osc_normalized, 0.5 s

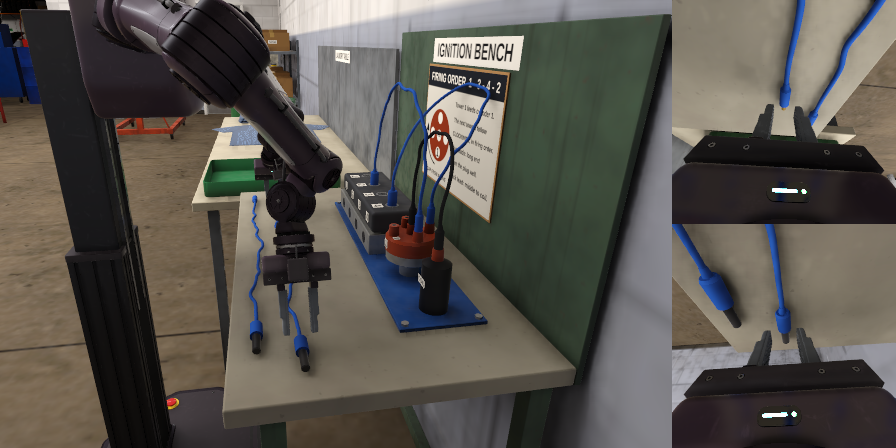R 300 -387 49, 1 -43 -90, 100 2 0, 35. L 288 355 49, -1 43 -90, -100 -1 0, 29. Base. Camera 251 -1031 487, 16 92 -37, 99 -17 0

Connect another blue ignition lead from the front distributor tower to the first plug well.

[0.002, 0.003, -0.188, 0.000, 0.000, 0.000, 0.36, 0.002, 0.008, -0.192, 0.000, 0.000, 0.000, 0.48, 0.000, 0.000, 0.000]
